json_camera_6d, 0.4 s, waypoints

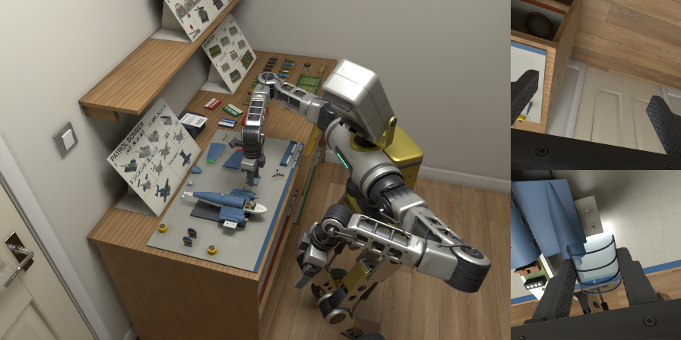R -7 32 1601, 3 74 67, 34 -64 69, 42. L 127 255 1138, -30 65 69, -22 66 -72, 110. Base. Camera 1228, -3 -74 -67
{"right": {"position": [-0.007, 0.032, 1.601], "rotation": [-0.939, -0.209, 0.272, 0.341, -0.643, 0.686], "gripper": 0.042}, "left": {"position": [0.127, 0.255, 1.138], "rotation": [0.928, 0.369, 0.051, -0.223, 0.660, -0.717], "gripper": 0.110}, "base": [0.000, 0.000, 0.000]}

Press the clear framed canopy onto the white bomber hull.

{"right": {"position": [-0.017, 0.087, 1.532], "rotation": [-0.953, -0.183, 0.243, 0.303, -0.649, 0.698], "gripper": 0.032}, "left": {"position": [0.127, 0.254, 1.138], "rotation": [0.928, 0.369, 0.052, -0.223, 0.661, -0.717], "gripper": 0.110}, "base": [0.000, 0.000, 0.000]}
